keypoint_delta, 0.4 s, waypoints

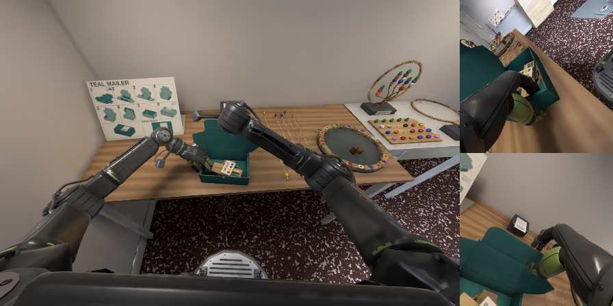R 7 382 471, 2 94 34, 7 -34 94, 30, tips 15 25 124, 24 69 125, 6 69 125, -10 40 66, -22 39 60. L -124 573 378, 10 99 0, -99 10 7, 30, tips 15 -24 125, 24 -70 125, 6 -69 125, -10 -40 66, -21 -39 60. Base. Head 2 50. Camera 1416, 0 77 64, 100 0 0

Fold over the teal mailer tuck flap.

R501500501499495509496504487t500506500i500494500m500493500r500500500l500500500 L500500500516498499483502502t500492500i500509501m500509501r500500500l500500500 B500500500
